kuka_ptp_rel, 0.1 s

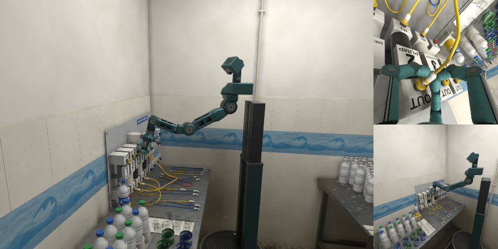R joints -6 56 56 -8 -99 -78, 697 133 326, 27 55 -79, -4 82 57, 9, tips 0 -20 138, 8 5 134, -8 5 135. Torso joints 827. Base. Camera 482 1712 849, -5 -98 -20, -100 5 1

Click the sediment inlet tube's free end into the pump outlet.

PTP_REL {A1 0.02, A2 0.00, A3 0.03, A4 0.10, A5 -0.01, A6 -0.08}
GRIP(0.0)
